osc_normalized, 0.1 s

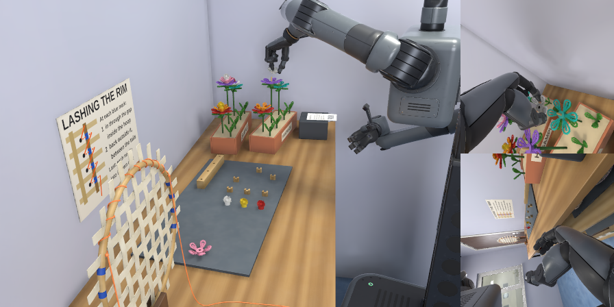R 217 -57 941, -34 83 44, 64 55 -53, 50, tips 17 13 124, 27 79 125, 6 80 125, -16 80 121. L 604 -186 1118, 13 14 -98, -95 30 -8, 14, tips 17 -24 124, 25 -66 125, 6 -44 68, -13 -41 60. Base. Camera -26 1328 1491, 45 -79 -41, -88 -47 -5

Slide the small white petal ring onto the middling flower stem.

[0.000, 0.000, 0.000, 0.000, 0.000, 0.000, -0.05, 0.000, 0.000, 0.000, 0.000, 0.000, 0.000, 0.000, 0.000, 0.000, 0.000, 0.000, 0.000, -0.024, -0.021, -0.034, 0.003, 0.017, -0.019, 1.00, 0.000, 0.000, 0.000, 0.000, 0.000, 0.000, 0.000, 0.000, 0.000, 0.000, 0.000, 0.000, 0.000, 0.000, 0.000]
